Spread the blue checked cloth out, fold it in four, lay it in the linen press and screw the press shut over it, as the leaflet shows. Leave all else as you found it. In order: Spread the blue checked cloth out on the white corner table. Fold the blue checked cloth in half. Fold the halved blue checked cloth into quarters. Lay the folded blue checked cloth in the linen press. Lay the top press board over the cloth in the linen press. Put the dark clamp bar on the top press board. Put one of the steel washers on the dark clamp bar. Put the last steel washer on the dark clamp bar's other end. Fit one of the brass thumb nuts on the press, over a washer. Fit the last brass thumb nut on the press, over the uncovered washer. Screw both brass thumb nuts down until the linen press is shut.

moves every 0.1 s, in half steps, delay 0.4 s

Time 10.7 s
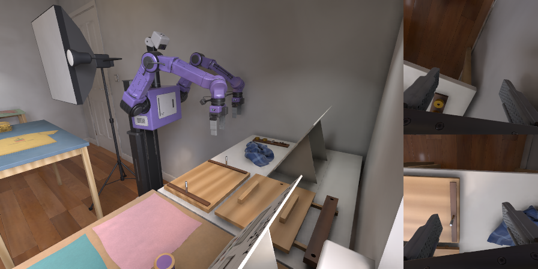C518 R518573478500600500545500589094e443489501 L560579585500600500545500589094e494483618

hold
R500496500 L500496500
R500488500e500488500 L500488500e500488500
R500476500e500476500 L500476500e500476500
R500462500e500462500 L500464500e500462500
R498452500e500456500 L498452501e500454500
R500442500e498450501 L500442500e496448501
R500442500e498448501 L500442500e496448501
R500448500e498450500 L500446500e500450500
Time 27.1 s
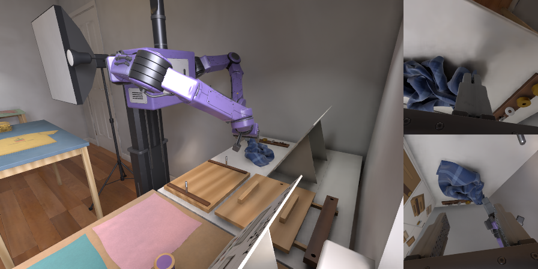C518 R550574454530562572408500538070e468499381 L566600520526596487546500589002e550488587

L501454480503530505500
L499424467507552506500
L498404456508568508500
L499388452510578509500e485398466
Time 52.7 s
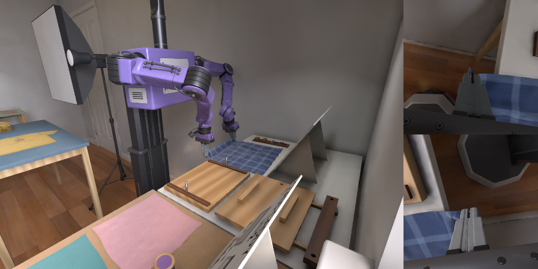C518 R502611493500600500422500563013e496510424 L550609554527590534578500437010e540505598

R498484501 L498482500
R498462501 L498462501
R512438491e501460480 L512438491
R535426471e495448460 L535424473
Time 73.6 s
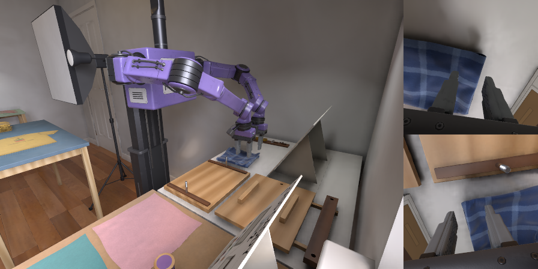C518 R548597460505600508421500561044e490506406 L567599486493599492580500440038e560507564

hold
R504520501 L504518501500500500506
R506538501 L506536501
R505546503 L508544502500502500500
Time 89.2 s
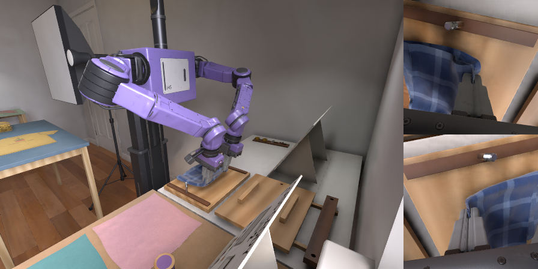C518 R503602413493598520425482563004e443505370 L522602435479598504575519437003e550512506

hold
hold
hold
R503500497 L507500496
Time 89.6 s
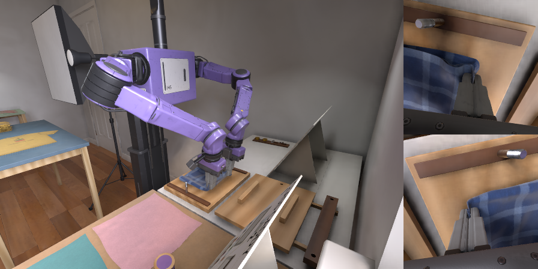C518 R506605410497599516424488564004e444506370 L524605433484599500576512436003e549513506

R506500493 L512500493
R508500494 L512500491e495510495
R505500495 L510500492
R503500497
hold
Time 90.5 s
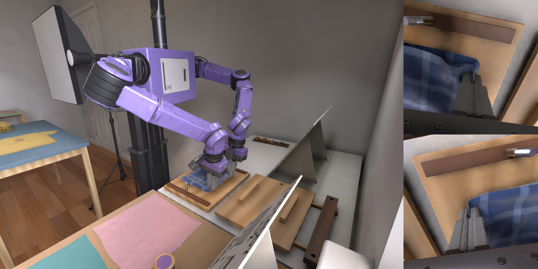C518 R507605409497599516424488564004e445506371 L527605431484599500576512436003e549514505

L500500500
hold
R502490499 L502492499
R507476496 L505476495
R515454489498500500500 L514454491500500498500
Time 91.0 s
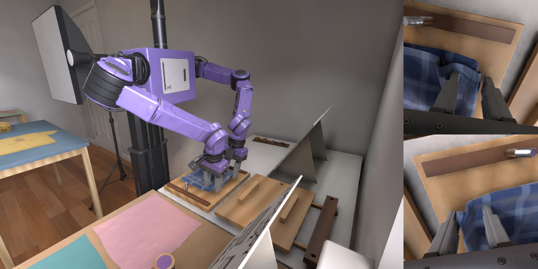C518 R507605409497599516424488564042e445506371 L527605431484599500576512436042e549514505

R522434483496500499500e495476497 L527434490501500496500
R530426478490500498500 L542426495500500490500e515454507
R536428478482500496500 L558428505500500482500e519448517
R537440480478498497500 L560440514501502478500e518454519
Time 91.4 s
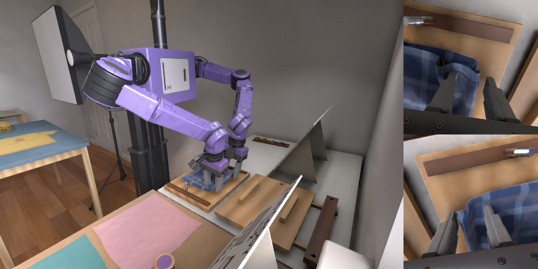C518 R508603409497599516424488564042e444504370 L527603430484599500576512436042e549512505

R532452485480498497500 L552452514501502480500
R521468488486500499500 L535470510501500488500
L518484504499500494500
R503496497498500500500 L504496501500500498500
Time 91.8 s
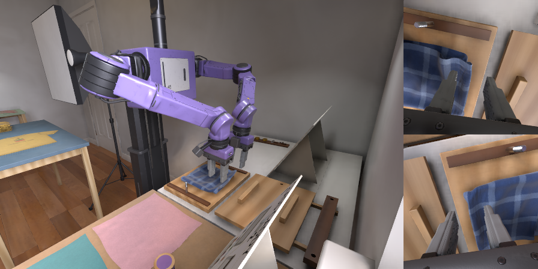C518 R514590404499600508424494565042e445498370 L536590430492600500577506436042e552503507

R500500500
hold
hold
hold
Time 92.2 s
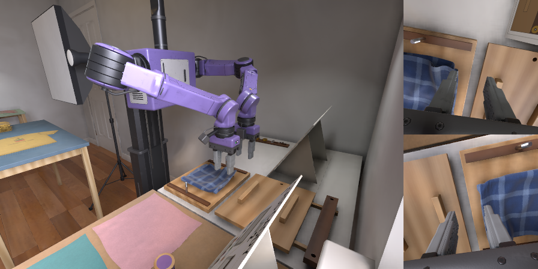C518 R517584403500600500424500565042e447496371 L542584431500600500576500436042e554499509

B500500499
B501500492
B502500479
B504500462
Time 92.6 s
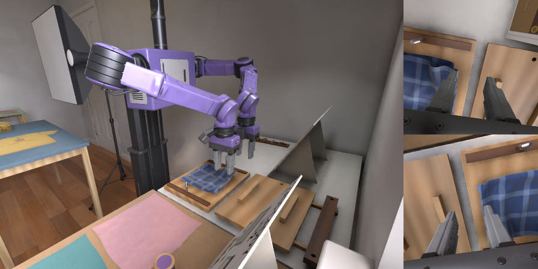C518 R518584403500600500424500565042e447496371 L542584431500600500576500436042e553499509

R497502497 B506500448
L497500495 B507500438
B507500431
R498500500 B507499427
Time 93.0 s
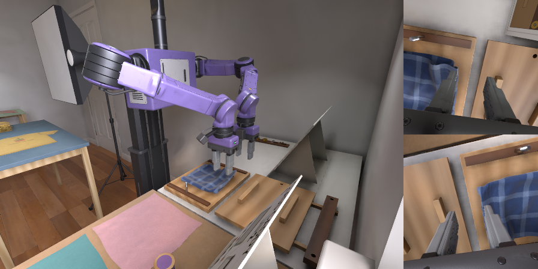C518 R514584400500600500426500567042e441496370 L539584428500600500574500433042e554499502

R498498500 B508499427
B508499431
B507500438
B505500448
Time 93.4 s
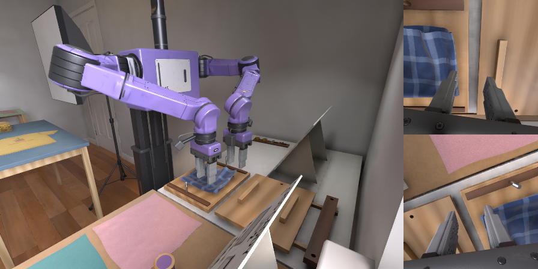C518 R496585386500600500440500580042e417496372 L526584409500600500560500420042e554499478

B504500460
R501498504 B503500475
R503498503 L503500503
R506500501
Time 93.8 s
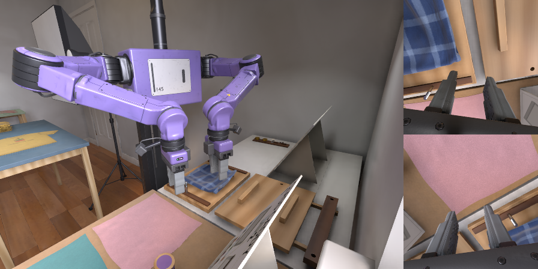C518 R474584376500600500457500590042e395496377 L508584392500600500543500410042e550499456

hold
hold
hold
hold
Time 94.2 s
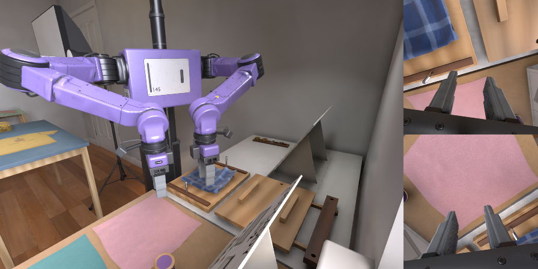C518 R467584374500600500463500593042e391496379 L502584388500600500537500407042e549499451

hold
hold
R519502505500496500500 L520502501500496500500
R539506511500492500500 L543506500500492500500
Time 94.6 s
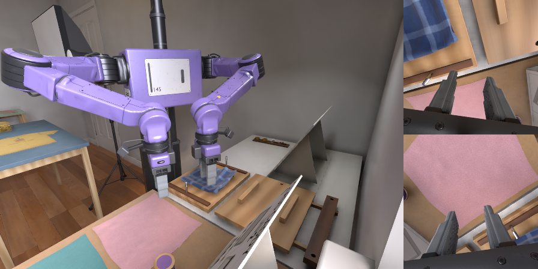C518 R468584374500600500462500593042e391496379 L503584388500600500538500407042e549499452

R566512517500486500500 L576512499500486500500
R587516522500482500500e583516495 L599516498500482500500e542508532
R601518525500478500500e595520497 L615518500500478500500e543510535
R607518527500476500500e600528505 L619520501500476500500e541512536
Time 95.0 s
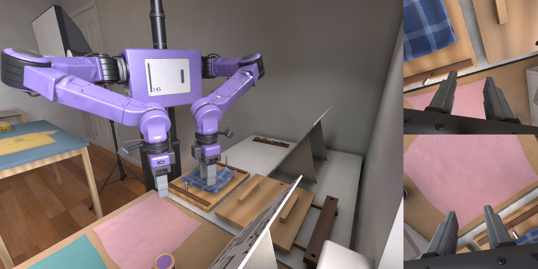C518 R470585375500600500461500592042e394496378 L505585388500600500539500408042e551499452

R607518527500476500500 L621518499500476500500e537512535
R606518529499476498500 L619518499500478500500e532516532
R606520529499478498500 L621520499500478500500e526516529
R606520529500478498500 L619520499500476500500e519518523
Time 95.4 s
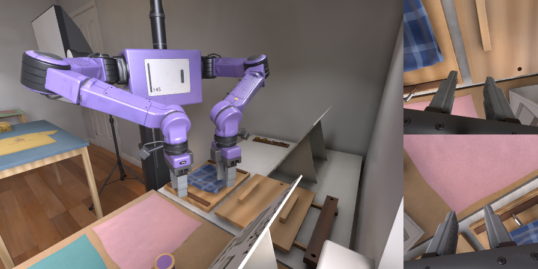C518 R486588379500600500450500587042e411499378 L523588388500600500550500413042e558501458

R607518527500478500500 L621518499500476498500e514518520
R605518524498476500500 L619518499500478498500
R597518524499478498500 L609516499498480500500
R583514521499480498500 L595514497498482500500
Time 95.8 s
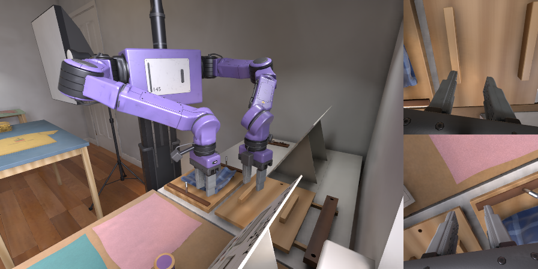C518 R505591384500600500438500578042e430505382 L545591388500600500562500422042e563504464

R560510516499486498500 L570510500500486500500
R539506509 L543506500500490498500
R518504502500496498500 L518504500
hold
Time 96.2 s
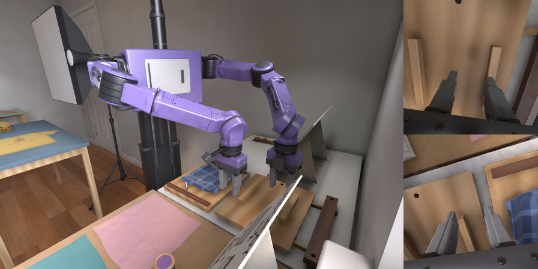C518 R525595388499600500427499569042e448511393 L567595388499600500573500431042e564508465

R500500500
hold
hold
R500516500 L502514500
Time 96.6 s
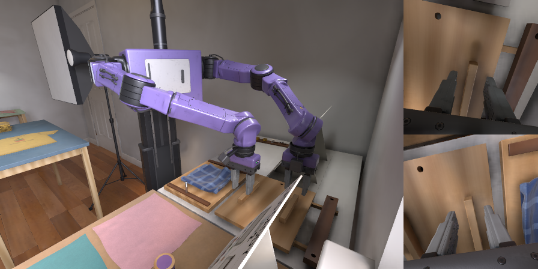C518 R531596390500600500424500565042e453513397 L575596388500600500577500436042e563509464

R500532500 L502530500
R500546500 L500546500
R502546499498500500500 L500548500
R502538500 L500538500
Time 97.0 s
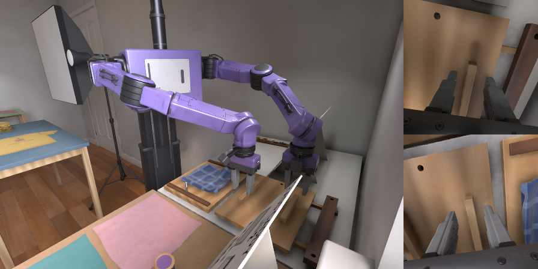C518 R532597390500600500424500564042e453513398 L575597387500600500577500436042e563509464

R500526500 L500526500
hold
hold
R500500500
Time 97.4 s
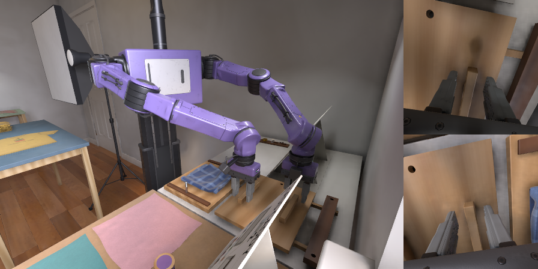C518 R532605390500600500424500564042e455518401 L575605388500600500576500436042e559515462

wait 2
R500500500500500500460 L500500500500500500460
R500500500500500500460 L500500500500500500460
R500500500500500500473 L500500502500500500466
hold
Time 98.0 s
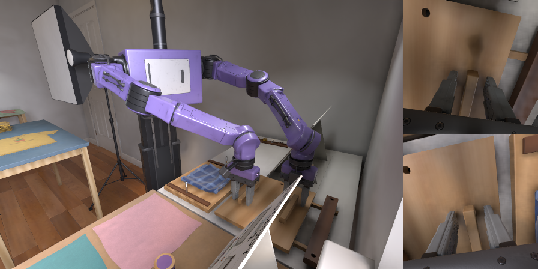C518 R532607390500600500424500564042e455519402 L575606387500600500577500436042e559516462

R498488501e492500492 L498488501
R493468504 L494470507e523482516
R485448513 L485448513
R470438524500500500500 L469438526
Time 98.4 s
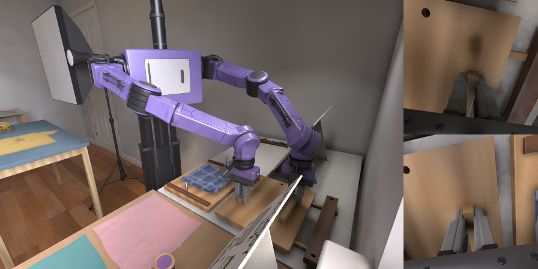C518 R532607390500600500423500564016e455519402 L575606387500600500577500436015e559516462

R452436540 L452436540
R432442556e439448443 L434444556
R421452566e438452449 L421454566e543454555
R416460571e438460457 L416462571
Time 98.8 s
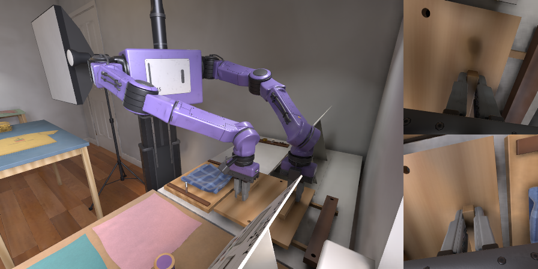C518 R530601391500600499424500564016e451514396 L574601389500600500577500436016e565510466

R413468572 L413470572
R411476574 L413478574
R411484574e454470477 L411486576
R411492574e459480482 L411492576
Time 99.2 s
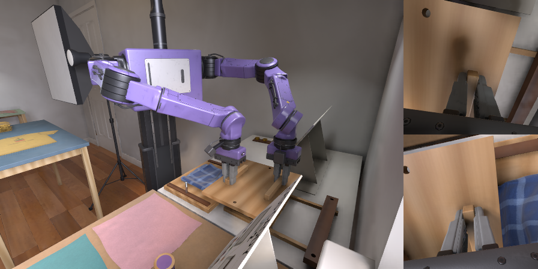C518 R518591402500600499424501564016e440505387 L561591399501600500577499436016e573500476

R416496571e468488488 L416498571e510490521
R424498564e476488490 L424500562e506492512
R434504555 L436504555e503498507
R449506544 L449506544e500498500
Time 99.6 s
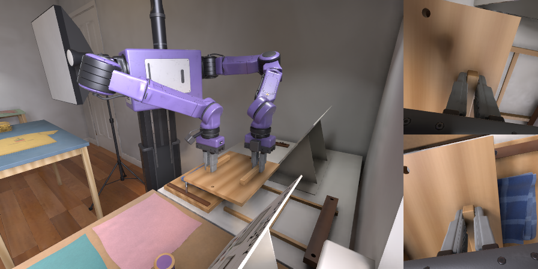C518 R502588415500600499423501564016e431499382 L545588413501600500577499436016e576495482

R459508534 L459508534e497502495
R467506525 L467508525e500502498
R478504517 L478504517
R490500510 L490500510
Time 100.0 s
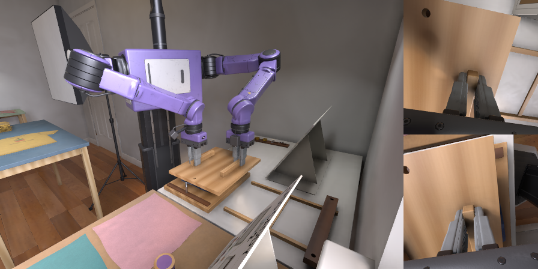C518 R489588426500600499423501564016e427498381 L532588424501600500577499436016e577494483

hold
hold
hold
R498500500 L500498500
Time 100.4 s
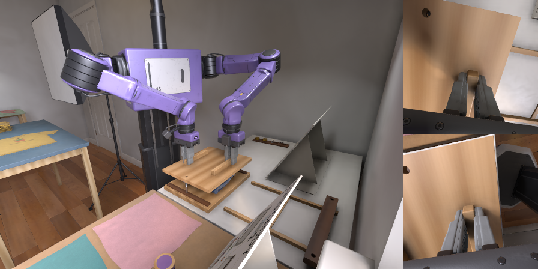C518 R483589431500600500423500564016e427498381 L527589428500600500577500436016e576494482

R498504500 L498502500
R498508500 L498508500
R500510502500502500500 L500510500
R500512500 L500510500500502500500
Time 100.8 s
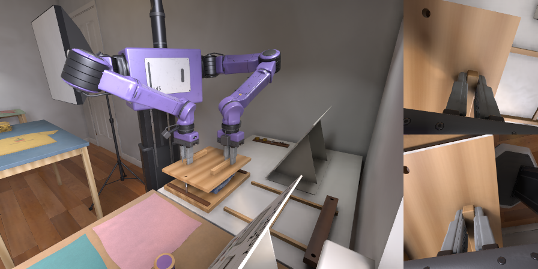C518 R483589431500600500423500564016e427498381 L527590429500600500577500436016e576494482

R500512500 L500510500
R498510500 L500510500
R498506501 L500506500
L500502500
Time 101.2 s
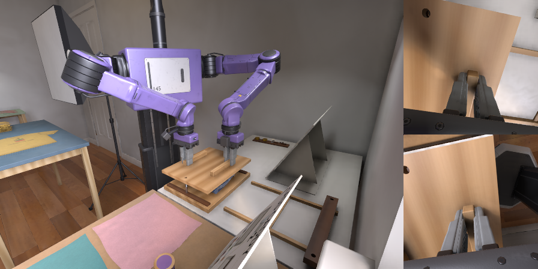C518 R483591431500600500424500564016e427499381 L526591428500600500576500436016e576495482

R500500502
L500498502
hold
hold
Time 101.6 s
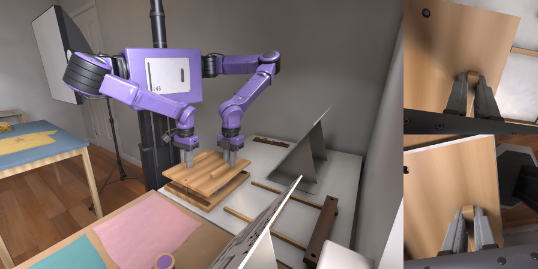C518 R483593431500600500424500565016e428500381 L526593428500600500576500435016e576496481

R498512500 L500512500
R498530500e501526502 L500530500
R498542500e505536505 L500542502
R500544500 L500544500
R500534500 L500534500
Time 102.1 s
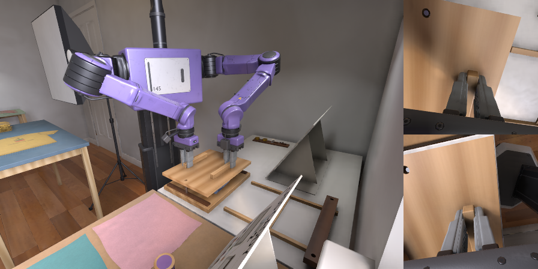C518 R483594431500600500424500565016e428500381 L526594428500600500576500435016e576496481

R500522500 L500522500
R498510500 L500510500
hold
R500504500
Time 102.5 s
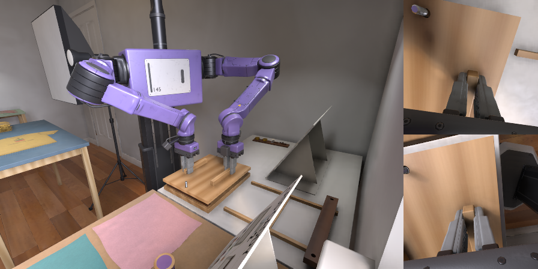C518 R483602431500600500424500565016e428506382 L526602428500600500576500435016e575501479

hold
hold
R500498500500500500500 L500500500500500500500
hold
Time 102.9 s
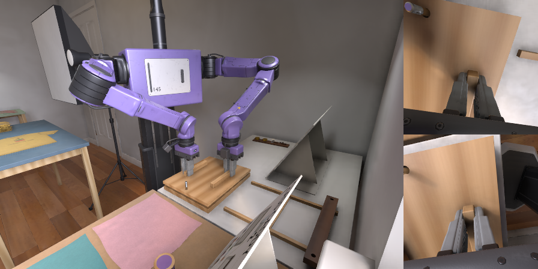C518 R483603431500600499424500565016e429507382 L526603428500600499576500435016e575501479

hold
hold
R500498500 L500498500
hold
hold
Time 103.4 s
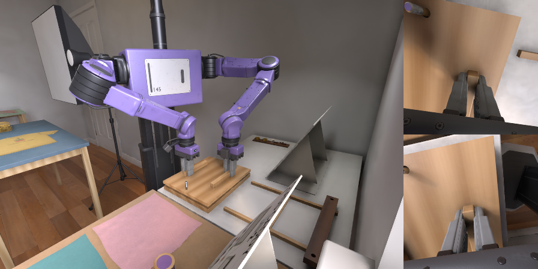C518 R483603431500600499424500565016e429506382 L526603428500600499576500435016e575501479

hold
hold
hold
R500498500
hold
hold
R500500500500500500524 L500500500500500500524
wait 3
R500496500 L500494502
R500484502 L500478502
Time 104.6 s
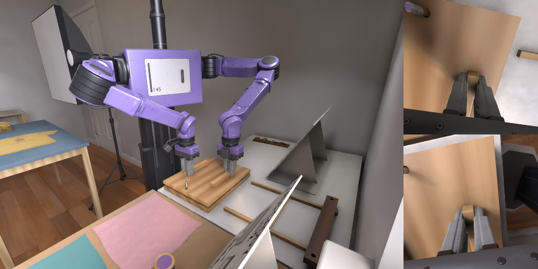C518 R483603431500600499424500565039e429506382 L526603428500600499576500436030e575501479

R500464502 L500456502
R498438501502500500500e487464493 L500430500
R500420500 L500420500
R500416500 L500434500e505468515
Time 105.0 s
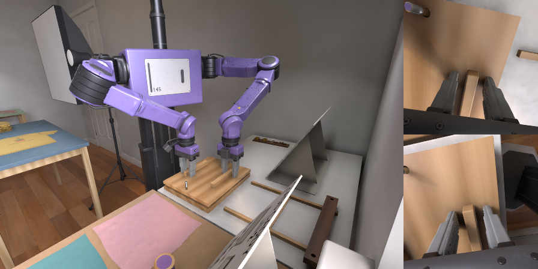C518 R483602431500600499424500565040e429506382 L526602428500600499576500435040e575500479

R500428500 L500458500e504482511
R500450500 L500480500
R500468500 L500492500502500500500
hold
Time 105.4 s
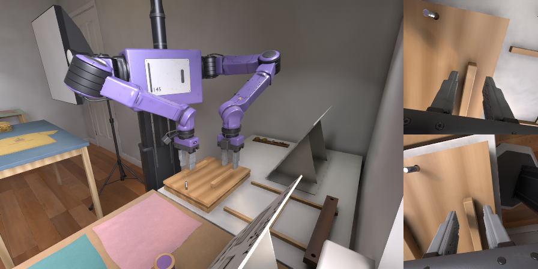C518 R483591431500600500424500565040e427497381 L526590428500600499576499435040e576493482

R500494500
hold
hold
R500500500
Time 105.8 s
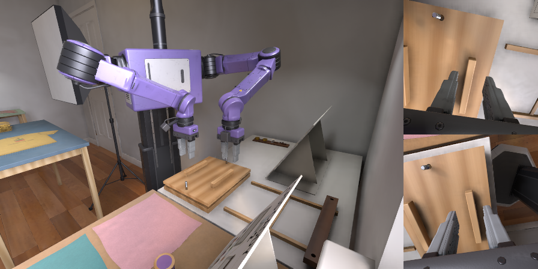C518 R483581431500600500424500565040e426492381 L526586428500600500576500435040e577492483

B500500498
B500500489
B500500473
L499500498 B500500456
R497500497 B500500442
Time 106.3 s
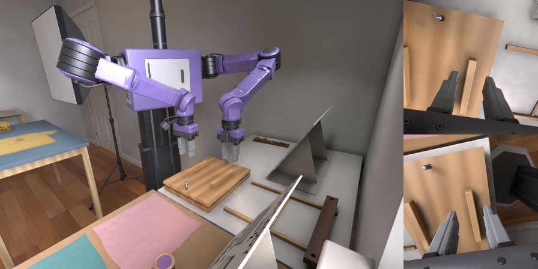C518 R483581431500600500424500565040e426492381 L526586428500600500576500435040e577492483

R497500497500502498500 L497500497500502498500 B500500434
R496500499 B500500430
B500500432
B500500438
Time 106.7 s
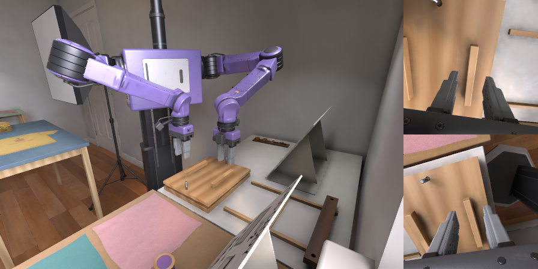C518 R475581428499600500432500573040e412492384 L518586420500600500568500427040e574492468

B500500448
R502500500 B500500461
B500500478
hold
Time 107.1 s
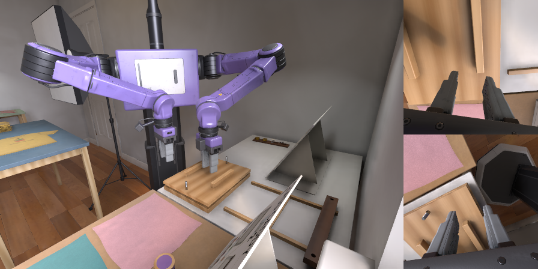C518 R460581424500600500448500585040e390492394 L501586408500600500552500415040e566492444

R504500501500498502500 L503500503500498502500
hold
hold
hold
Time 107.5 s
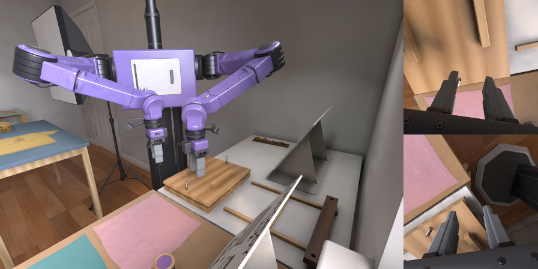C518 R455581423500600500455500589040e382492398 L494586404501600500545500411040e561492435

hold
R479500493500502500500 L518502492500498500518
R456500486500506500500 L543506481500494500500
R424502474500508500500e412496517 L573510468500490500500
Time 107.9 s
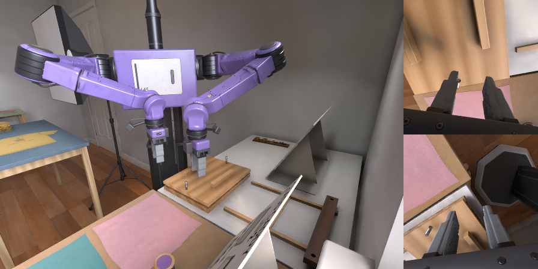C518 R455581423500600500454500589040e383492398 L495586404500600500546500411040e562492436

R401502467500510500500e385498529 L592512458499488498500
R384502461500512500500e371496544 L604514450499488498500
R378502459500514500500e369500560 L609514447499486498500
R378504459500514500500e372500573 L613516448498486500500
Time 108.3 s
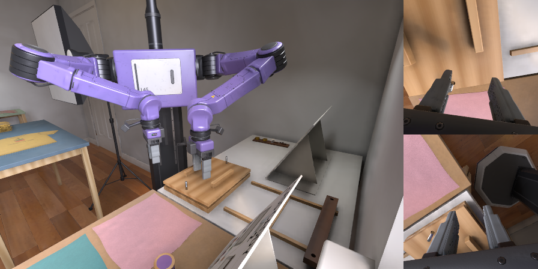C518 R448581421500600500456500590040e375491399 L502587401500600500549500413058e565492439

R378504459500514502500e375506586 L615514448498486500500
R378502459500514502500e387510597 L615514447499486498500
R378502459500514502500e398516606 L615514448499486498500
R378502459500514502500e411520611 L613514448499486498500
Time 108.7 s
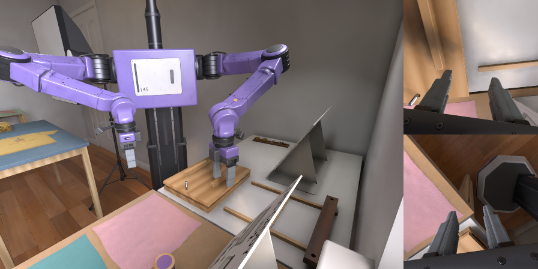C518 R426582413501600500464500593040e350491410 L521590392500600499556499417058e571494446

R376504459500514502500e427526612 L613514448499486498500
R376504457500514502500e440530609 L613516448499486498500
R378504458501514502500 L613516446499486498500
R386502459502512500500 L613514446498486500500
